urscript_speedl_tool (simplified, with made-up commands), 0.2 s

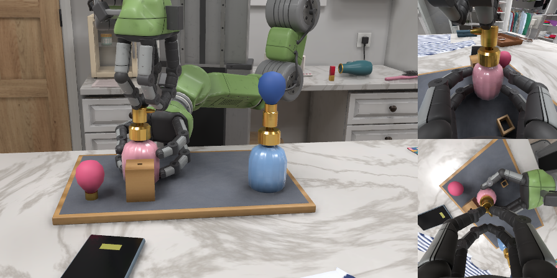R -83 153 644, 0 100 2, 43 -2 90, 5, tips 18 -10 146, 18 11 147, -18 5 145, -18 -5 145. L -99 252 661, -24 26 -94, -97 -1 25, 49, tips 18 33 146, 18 -32 146, -18 -32 146, -18 33 146. Base. Camera 297, 0 31 95, 100 -1 0

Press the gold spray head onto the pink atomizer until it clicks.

right: speedl(in_tool([0.000, 0.002, -0.005, 0.00, 0.00, 0.00]), a=5)
right: rq_move(255)
right: set_thumb([0.000, -0.104, 0.046])
right: set_index([0.000, 0.144, 0.080])
right: set_middle([0.000, 0.145, 0.077])
right: set_ring([0.000, -0.140, 0.073])
left: speedl(in_tool([0.000, 0.000, 0.000, 0.00, 0.00, 0.00]), a=5)
left: rq_move(184)
left: set_thumb([0.000, 0.000, 0.000])
left: set_index([0.000, 0.000, 0.000])
left: set_middle([0.000, 0.000, 0.000])
left: set_ring([0.000, 0.000, 0.000])
set_base([0.000, 0.000, 0.00])
